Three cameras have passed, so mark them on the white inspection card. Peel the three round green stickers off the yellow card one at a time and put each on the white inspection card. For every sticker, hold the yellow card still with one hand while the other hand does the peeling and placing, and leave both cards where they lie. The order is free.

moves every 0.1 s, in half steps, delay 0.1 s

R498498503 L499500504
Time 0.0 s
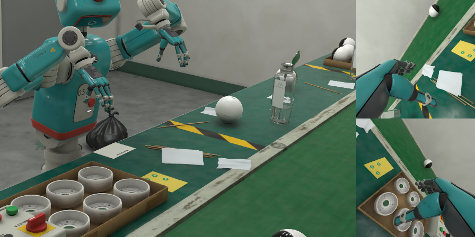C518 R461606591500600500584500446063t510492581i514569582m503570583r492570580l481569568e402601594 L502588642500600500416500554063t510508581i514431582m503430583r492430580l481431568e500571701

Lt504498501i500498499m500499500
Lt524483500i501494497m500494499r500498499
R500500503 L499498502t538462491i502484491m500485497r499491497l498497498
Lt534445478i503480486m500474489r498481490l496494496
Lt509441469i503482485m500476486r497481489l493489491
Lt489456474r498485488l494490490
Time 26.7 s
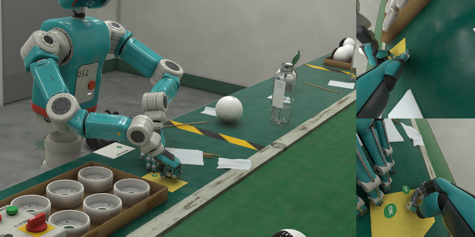C518 R507657602502600504600498508000t512527568i513535568m504529547r494526542l486526538e437619610 L494656628503599514494486599019t536431549i518406564m503399567r488405564l474418556e500611694

Rr500500501
Rt500497501 Lm500504504
Rt500497501 Lm500503504
hold
R498496503t500497501i500501501
R498492503 L498502503m500505505
R496492512
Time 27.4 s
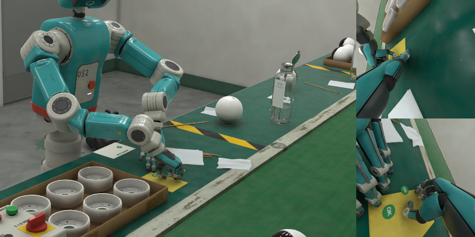C518 R507657602502600504600498508011t511516572i511545573m504529549r494526544l486526539e437619610 L494656628503599514494486599019t536431549i518406564m503398567r488405564l474418556e500611693

R495496531t500501500 Lm499505505
R496502534i500500499
R496506519
R497506508
R498504503t500501500
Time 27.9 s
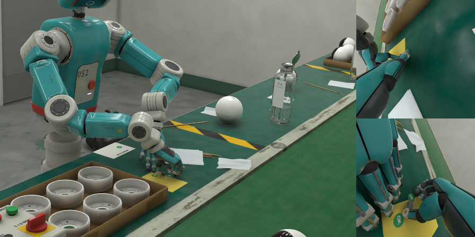C518 R507657606502600504600498508011t511516572i511546573m504529549r494526544l486526539e436620611 L494656628503599514494486599019t536431549i518406564m503399567r488405564l474418556e500611694

Lm500505505
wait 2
Rt501504501i501495501 Lm501505506
R499500502
Ri500495500
Ri500494499
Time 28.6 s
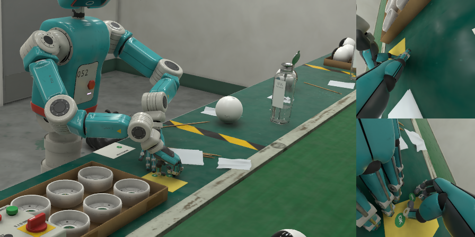C518 R507657606502600504600498508008t511518572i512542574m504529549r494526544l486526539e436620611 L494656628503599514494486599019t536431549i518406564m503398567r488405564l474418556e500611693

Rt500502500i500494499
R498498503t500498500i501495500
R498500503t500501499i501497498
Rt500505498i501494496m500500498r500500498l500500499 Lm500506506
Rt501506499l500500498
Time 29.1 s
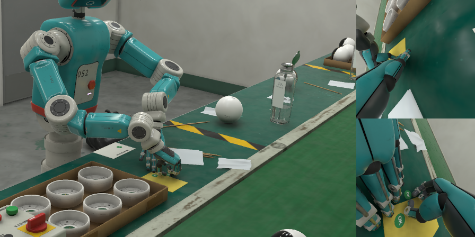C518 R507657607502600504600498508004t511519572i512537573m504529549r494526544l486526539e436620611 L494656628503599514494486599019t536431549i518406564m503398567r488405564l474418556e500611694

R499498502i501497499m500500498
Ri500498500m500500498r500500498l501500498 Lm500504505
Rt500502501i500500502m500500502r500500502l500500502 Lm500505505
Rt500503501 L498500503
R498500503t500504501 Lm500507506
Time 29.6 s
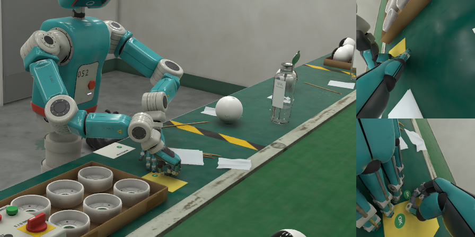C518 R507657606502600504600498508000t512524571i513533571m504529547r494526541l486526537e436620611 L494656628503599514494486599019t536431549i518406564m503398567r488405564l474418556e500611694

L498502503m500505504
Rt500504500i500499500
Rt500500499 Lm501505505
Rt500503498i500495497m500500499r500500499l500500499
Rt500502499i500496498m500500498r500500498l501500498
Rt500501500i500498499
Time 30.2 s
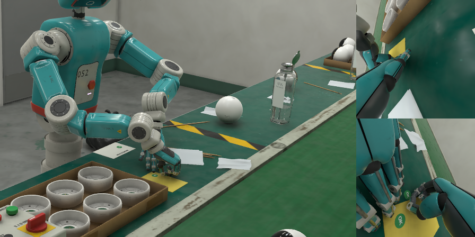C518 R507657607502600504600498508000t511526571i513533572m504529548r494526543l486526539e436620611 L494656628503599514494486599019t536431549i518406564m503399567r488405564l474418556e500611693

Rt500497500i500504500m499500500r500500499l501500500
Rt500492501i499510501m500500501r500500501l500500501
Rt500490502i499512501
Rt500490502m500500501
Rt500491502i499505500l500500501 Lm501506506
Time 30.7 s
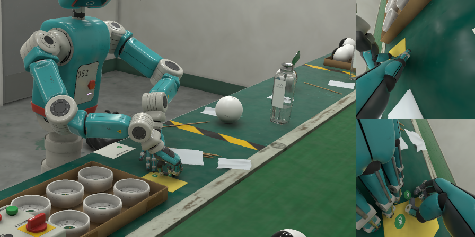C518 R507657607502600504600498508003t511522571i512541573m504529548r494526543l486526539e436621611 L494656628503599514494486599019t536431549i518406564m503399567r488405564l474418556e500611694

Rt499493501
Rt499494501
Rt499494501
L498502503m500506507
R497498500t500496502
R497494500t500497502i500499500 Lm500505506
R495488504t500498502
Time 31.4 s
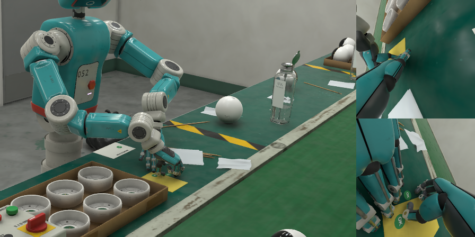C518 R507657607502600504600498508013t511514571i511546573m504529549r494526543l486526539e436620611 L494656628503599514494486599019t536431549i518406564m503399567r488405564l474418556e500611694

R495478507t500500501 Lm501506506
R492474511t500503500 Lm501507507
R489478516t500504499
R490488515 Lm501505506
R493494510
